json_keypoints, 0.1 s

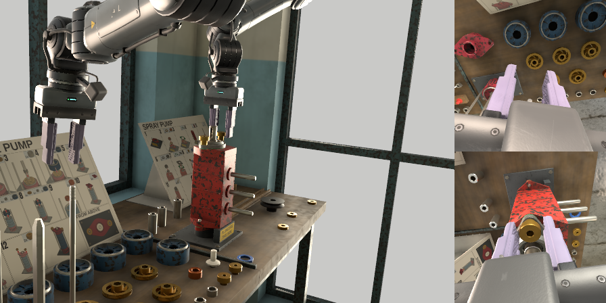R 283 -204 283, 0 0 -100, -91 -41 0, 34. L 200 275 276, 6 7 -100, -7 -99 -7, 36. Base. Camera -564 612 452, 70 -69 -18, -69 -72 7
{"right": {"points": [282.5, -203.9, 403.4, 307.4, -193.0, 283.5, 258.3, -214.9, 283.4]}, "left": {"points": [193.0, 266.9, 395.9, 197.7, 247.4, 274.3, 201.6, 303.2, 278.4]}, "base": [0.0, 0.0, 0.000]}

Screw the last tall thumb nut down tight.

{"right": {"points": [282.5, -203.9, 403.4, 305.1, -188.9, 283.5, 260.6, -219.0, 283.4]}, "left": {"points": [193.1, 267.0, 395.9, 197.8, 247.5, 274.3, 201.7, 303.4, 278.5]}, "base": [0.0, -0.1, 0.000]}
